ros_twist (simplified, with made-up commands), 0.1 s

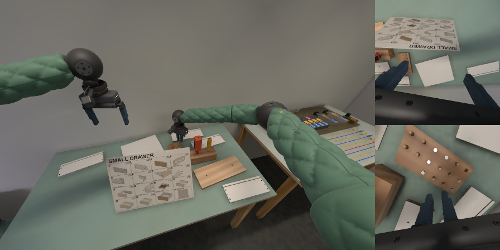R 843 54 107, -1 0 -100, 50 87 -1, 17. L 567 303 485, 0 0 -100, 0 100 0, 110. Base. Camera 152 5 800, 78 -1 -63, 0 -100 0

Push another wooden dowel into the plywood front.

right_twist: {linear: {x: 0.007, y: 0.022, z: -0.092}, angular: {x: 0.00, y: 0.00, z: 0.00}}
right_gripper: {position: 0.017}
left_twist: {linear: {x: 0.000, y: 0.000, z: 0.000}, angular: {x: 0.00, y: 0.00, z: 0.00}}
left_gripper: {position: 0.110}
cmd_vel: {linear: {x: 0.000, y: 0.000}, angular: {z: 0.00}}
